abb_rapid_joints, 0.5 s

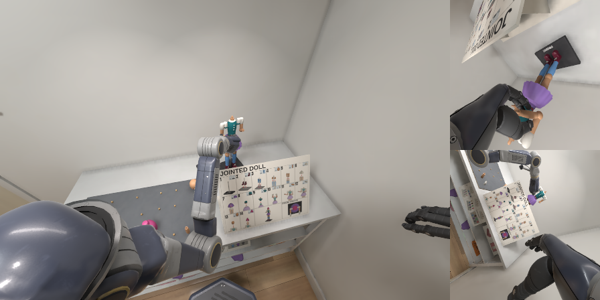R joints 91 66 -45 114 98 -101 -49, 359 -364 374, 30 -17 -94, 51 86 0, 96, tips 15 -12 123, 21 106 124, 4 106 125, -13 107 122, -28 104 102. L joints -27 32 32 103 -7 -71 -129, 619 227 300, 83 52 -18, -32 72 62, 19, tips 14 -29 125, 24 -62 125, 6 -63 125, -10 -43 57, -22 -41 52. Torso joints 602. Base. Camera 111 29 729, 69 27 -68, 36 -93 0
T_ROB_R: MoveAbsJ [91.1,65.5,-44.9,113.7,97.8,-100.5,-49.2], vmax, fine, tool0;
T_ROB_R: g_MoveTo 96.0;
T_ROB_R: Set_thumb [14.9,-12.1,123.1];
T_ROB_R: Set_index [21.1,105.7,124.2];
T_ROB_R: Set_middle [4.0,106.3,125.3];
T_ROB_R: Set_ring [-12.5,106.7,121.6];
T_ROB_R: Set_little [-28.1,104.4,102.2];
T_ROB_L: MoveAbsJ [-27.4,31.5,31.9,103.2,-7.1,-71.2,-128.9], vmax, fine, tool0;
T_ROB_L: g_MoveTo 19.3;
T_ROB_L: Set_thumb [13.6,-28.6,124.5];
T_ROB_L: Set_index [24.0,-62.3,125.3];
T_ROB_L: Set_middle [6.0,-63.5,125.2];
T_ROB_L: Set_ring [-9.9,-42.5,56.6];
T_ROB_L: Set_little [-21.9,-41.3,51.6];
Set_torso [601.7];
Set_base [0.0,0.0,0.0];

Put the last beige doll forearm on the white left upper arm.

T_ROB_R: MoveAbsJ [91.2,65.5,-44.8,113.7,97.8,-100.6,-49.3], vmax, fine, tool0;
T_ROB_R: Set_thumb [14.9,-12.0,123.1];
T_ROB_L: MoveAbsJ [-28.4,30.6,31.6,105.0,-7.5,-72.0,-127.9], vmax, fine, tool0;
T_ROB_L: g_MoveTo 26.7;
T_ROB_L: Set_thumb [14.5,-25.6,124.5];
T_ROB_L: Set_index [23.9,-67.8,125.4];
T_ROB_L: Set_middle [6.0,-68.1,125.2];
T_ROB_L: Set_ring [-9.8,-40.6,64.6];
T_ROB_L: Set_little [-21.8,-40.2,57.6];
Set_base [-0.1,-0.1,0.0];
